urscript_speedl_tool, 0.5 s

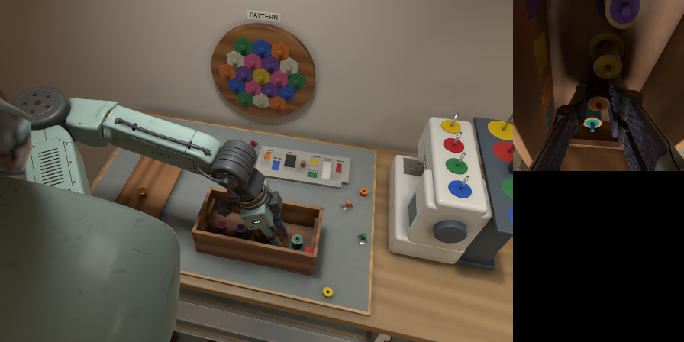R 40 740 450, 33 94 -2, 6 0 100, 21. Base. Camera 788, 0 76 65, 100 0 0

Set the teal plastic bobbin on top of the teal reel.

speedl(in_tool([0.001, 0.000, 0.004, 0.00, 0.00, 0.00]), a=5)
rq_move(185)
set_base([0.000, 0.000, 0.000])
